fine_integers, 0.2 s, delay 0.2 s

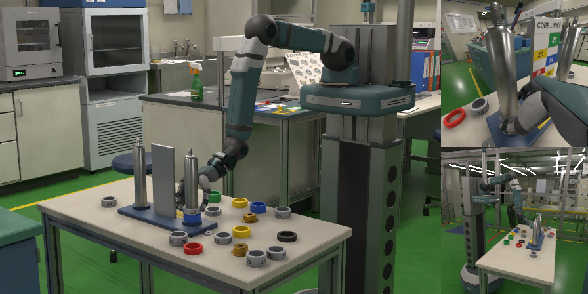R 676 -49 64, 55 44 -71, 63 -78 0, 29, tips 16 15 125, 15 74 125, 6 45 63. Base. Camera 1730 1159 593, -68 -70 -22, -72 70 -1
67596,-4940,6393,-25368,-8949,-10464,2901,1607,1540,12455,1519,7395,12512,642,4486,6277,0,0,0

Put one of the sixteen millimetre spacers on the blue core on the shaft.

67058,-5090,6497,-25387,-8937,-10456,3264,1656,1207,12459,1532,7734,12523,641,4437,6341,1,0,4
